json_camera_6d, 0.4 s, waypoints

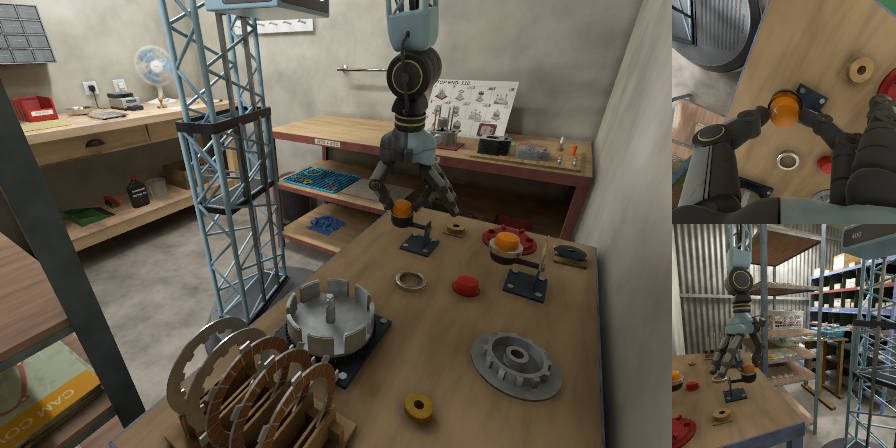R 153 -50 768, 4 81 58, 99 6 -14, 38, tips 0 -31 176, 30 114 166, 0 30 178, -30 111 168. Camera 1238, -1 -89 -46
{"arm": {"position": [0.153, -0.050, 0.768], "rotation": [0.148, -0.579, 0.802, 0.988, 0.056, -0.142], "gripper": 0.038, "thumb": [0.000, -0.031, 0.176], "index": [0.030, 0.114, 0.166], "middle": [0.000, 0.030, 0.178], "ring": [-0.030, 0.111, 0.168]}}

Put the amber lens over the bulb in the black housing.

{"arm": {"position": [0.153, -0.048, 0.773], "rotation": [0.154, -0.477, 0.865, 0.988, 0.059, -0.143], "gripper": 0.023, "thumb": [0.000, -0.028, 0.175], "index": [0.030, 0.114, 0.166], "middle": [0.000, 0.026, 0.177], "ring": [-0.030, 0.111, 0.168]}}
